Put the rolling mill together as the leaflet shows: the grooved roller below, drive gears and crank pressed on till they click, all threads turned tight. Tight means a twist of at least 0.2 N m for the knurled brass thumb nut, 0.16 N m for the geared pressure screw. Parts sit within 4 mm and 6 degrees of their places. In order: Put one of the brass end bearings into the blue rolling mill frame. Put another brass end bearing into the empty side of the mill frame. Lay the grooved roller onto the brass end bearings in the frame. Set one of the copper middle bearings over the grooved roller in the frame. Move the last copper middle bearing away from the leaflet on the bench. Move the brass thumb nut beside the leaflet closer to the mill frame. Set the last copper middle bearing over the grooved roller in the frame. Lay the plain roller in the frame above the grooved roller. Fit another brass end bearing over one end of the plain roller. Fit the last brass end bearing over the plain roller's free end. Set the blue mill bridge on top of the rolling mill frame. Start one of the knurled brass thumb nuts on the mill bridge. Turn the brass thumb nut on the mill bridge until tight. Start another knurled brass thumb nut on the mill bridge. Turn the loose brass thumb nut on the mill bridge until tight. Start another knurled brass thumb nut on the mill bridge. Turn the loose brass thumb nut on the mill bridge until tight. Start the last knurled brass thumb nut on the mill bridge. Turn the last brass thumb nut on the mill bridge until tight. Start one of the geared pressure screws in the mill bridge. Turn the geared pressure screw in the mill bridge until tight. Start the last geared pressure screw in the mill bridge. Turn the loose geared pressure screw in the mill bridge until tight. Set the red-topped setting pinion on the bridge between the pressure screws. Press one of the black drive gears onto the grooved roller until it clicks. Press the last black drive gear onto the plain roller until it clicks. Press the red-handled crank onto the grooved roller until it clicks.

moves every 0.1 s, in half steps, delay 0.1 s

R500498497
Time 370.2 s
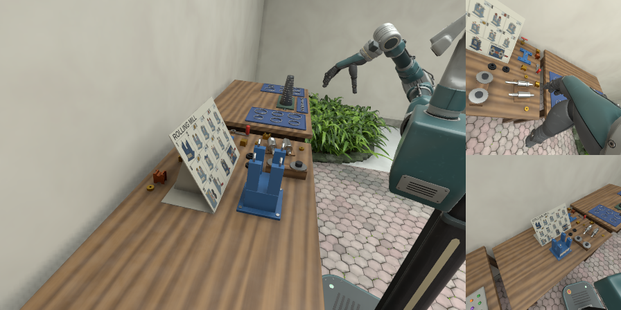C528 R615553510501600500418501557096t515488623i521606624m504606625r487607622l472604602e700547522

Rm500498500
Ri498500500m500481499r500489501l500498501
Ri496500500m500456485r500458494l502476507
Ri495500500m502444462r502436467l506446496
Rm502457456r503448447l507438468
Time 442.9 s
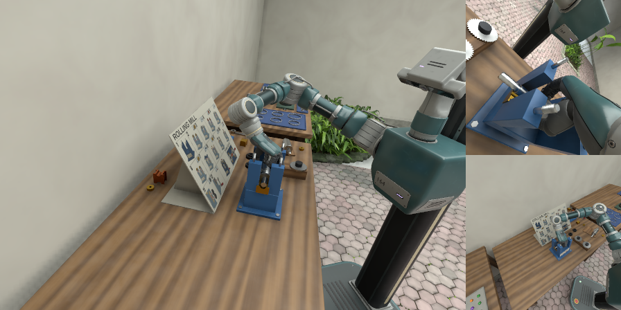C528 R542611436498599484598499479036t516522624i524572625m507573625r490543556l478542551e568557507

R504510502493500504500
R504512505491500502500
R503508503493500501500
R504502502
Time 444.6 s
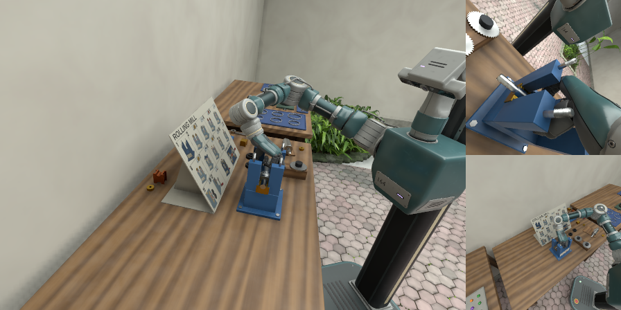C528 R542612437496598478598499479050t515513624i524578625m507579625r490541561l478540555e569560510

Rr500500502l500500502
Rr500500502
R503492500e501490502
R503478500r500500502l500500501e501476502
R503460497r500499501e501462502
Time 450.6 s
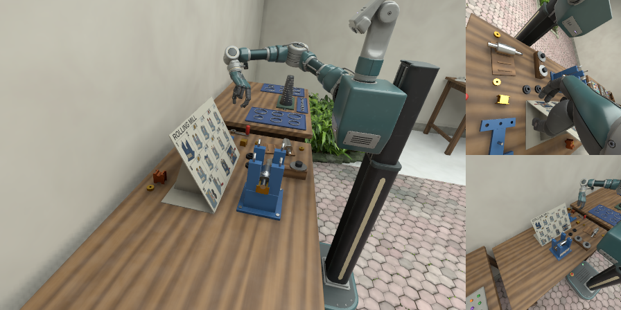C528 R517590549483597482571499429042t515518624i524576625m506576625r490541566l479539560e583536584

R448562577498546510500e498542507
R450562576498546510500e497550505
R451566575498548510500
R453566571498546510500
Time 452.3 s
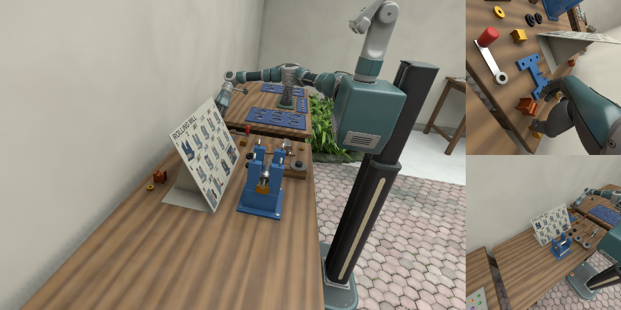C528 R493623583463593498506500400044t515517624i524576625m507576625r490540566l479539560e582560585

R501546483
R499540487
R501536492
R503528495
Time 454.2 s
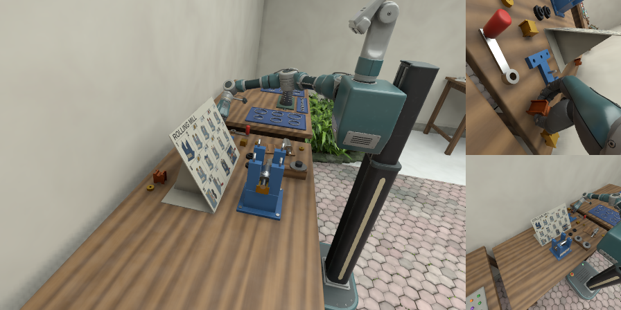C528 R493634581463593498506500400024t515528624i524567625m506567625r490540564l479539557e580565584

R502484496l501500498
R502470496m500487495r500500497l500500498e498484501
R503458497r500500497l500500498e503478503
R502442499e504476505
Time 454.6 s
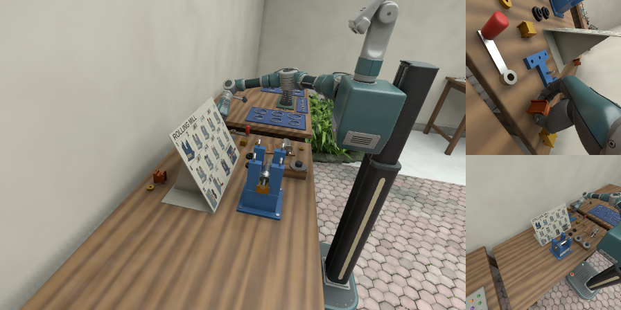C528 R493632580463593498506500400023t515528624i523567625m507567625r491540561l479539555e581564584

R503432497r499501497l500501498e505474506
R502416496e508466506
R503404497e508462506
R500396497r500501499l500501499e506458500
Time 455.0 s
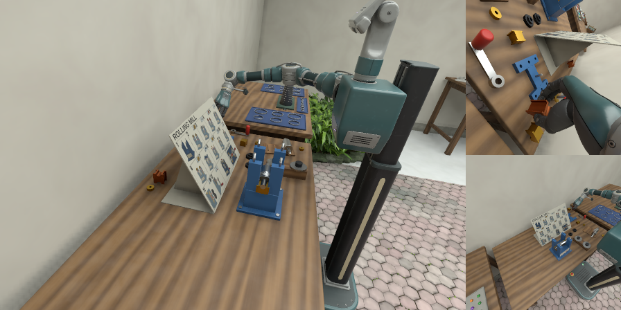C528 R493619580463593498506500400023t515528624i523566625m507566625r490541558l479540552e583557586

R500392497e502460499
R502396496e500464497
R503404497r500501499l500501499e496466495
R503422497e495472494
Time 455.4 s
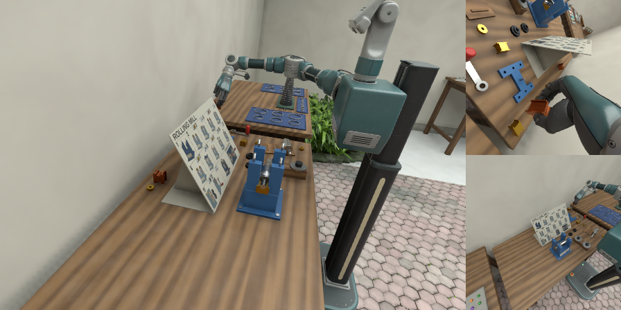C528 R493599580463593498506500400023t515528624i523566625m507566625r490542557l478541552e585549586

R500438497e491478492
R502460496
R502480496
hold
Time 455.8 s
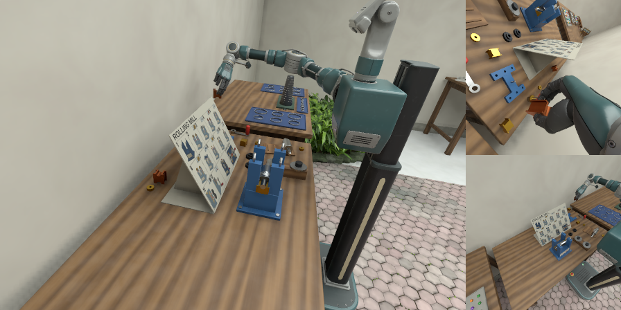C528 R493586580463593498506500400023t515528624i523566625m507566625r490542556l478542551e584544586

hold
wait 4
R505498496
hold
hold
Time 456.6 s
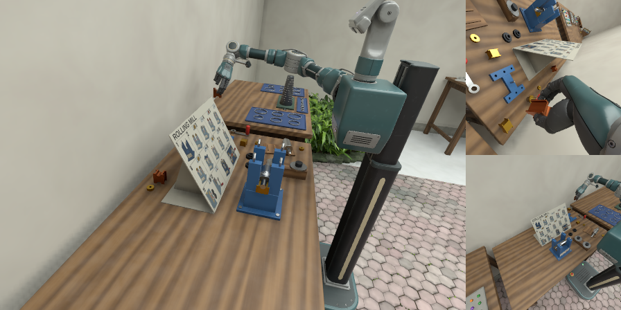C528 R493586580463593498506500400023t515528624i523566625m507566625r490542556l478542551e584544586

hold
R502496496 B498502501
B492506505
B482513510
B472520515
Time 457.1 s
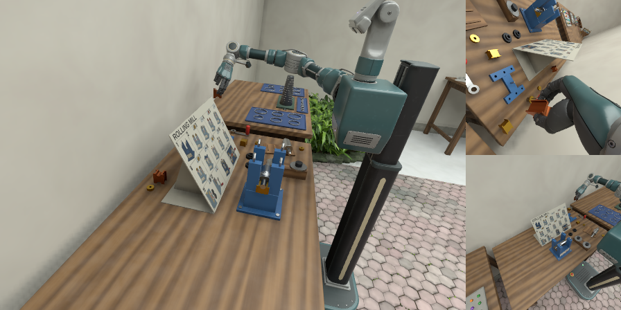C528 R493586579463593498507500400023t515528624i523566625m507566625r490542556l478542551e585544585

B463526519
B456531524
B450534527
B445537530
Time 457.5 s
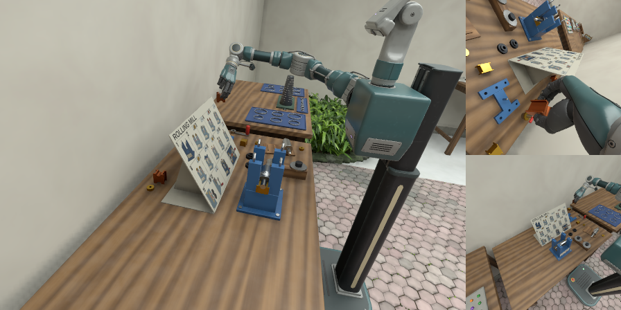C528 R500585559463593496512500401023t515528624i523566625m507566625r490542556l478542551e591544570

B442539531
Rt501524492i499488497r500501500 B442540532
B443539531
B445537530
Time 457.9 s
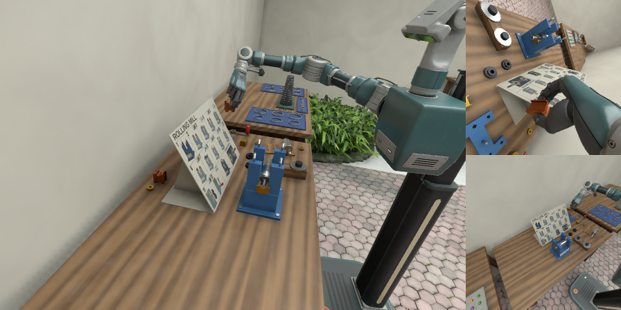C528 R512585527463593493520500402023t515528624i523566625m507566625r490543556l478542551e601544546

B449535528
R503498500498500501500 B455531525
R502498499 B462527521
B470521516
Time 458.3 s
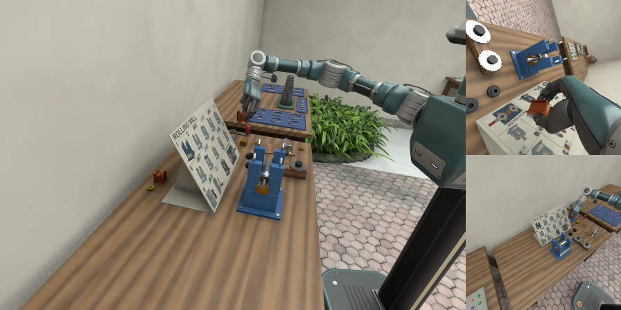C528 R525586499464593489528500404023t515528624i524566625m507567625r490543556l478542551e612544525

B479515511
B489508506
hold
hold
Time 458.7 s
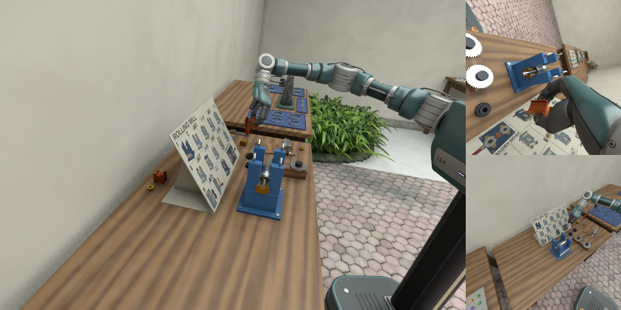C528 R532586487464593488532500405023t515528624i524566625m507567625r490543556l478542551e618544515

hold
hold
hold
hold
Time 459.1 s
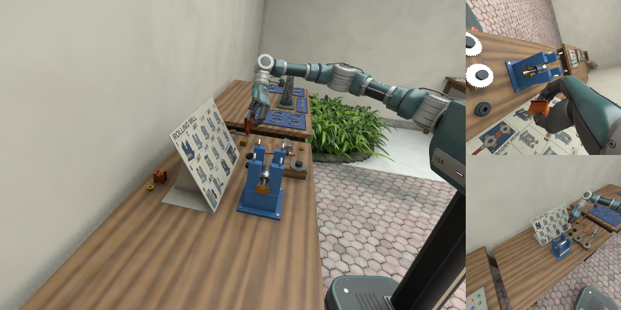C528 R531586487464593488532500405023t515528624i524566625m507567625r490543556l478542551e618544516

hold
hold
R510488481503508503500
R518478463507518508500
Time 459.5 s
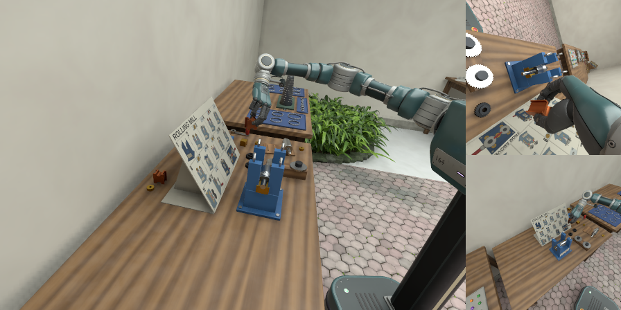C528 R532586487464593488532500405023t515528624i524566625m507567625r490543556l478542551e618544516

R528468441509528513500t503524492
R533464426512536516500
R539462408514542519500e546468526
R541462395514546522500
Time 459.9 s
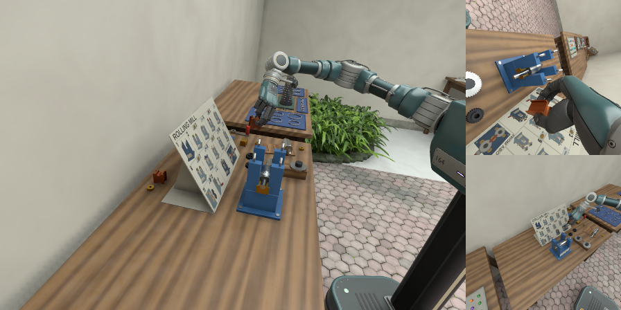C528 R536581477457590501514508401023t515528624i524566625m507567625r490543556l478542551e627541522

R546470388513544521500
R544482390510540518500
R539508405506524510500e483464478
R531528426501510504500
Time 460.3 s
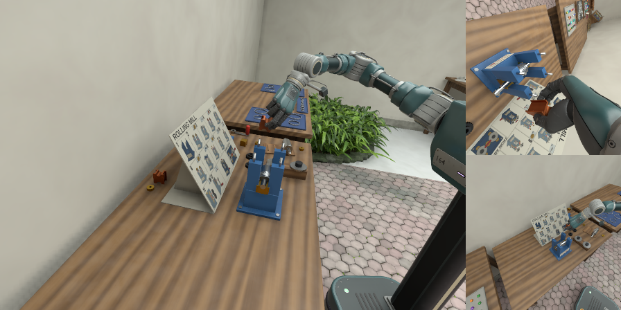C528 R544575457448582525481518403023t516528624i524566626m507567625r490543556l478542551e631533522

R520542456
R511540480
R506524492
R505506496
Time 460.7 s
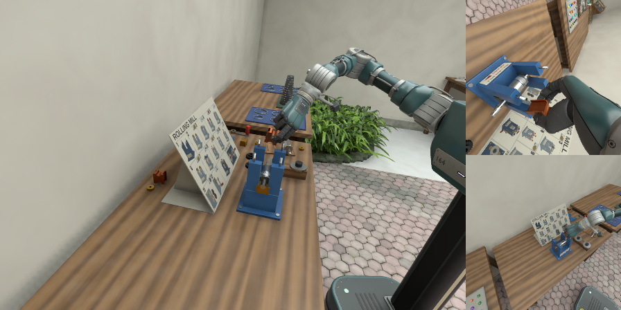C528 R548583447448581528477518405023t516528624i524566626m507567625r490543556l478542551e627531519

hold
hold
hold
hold
R500498500
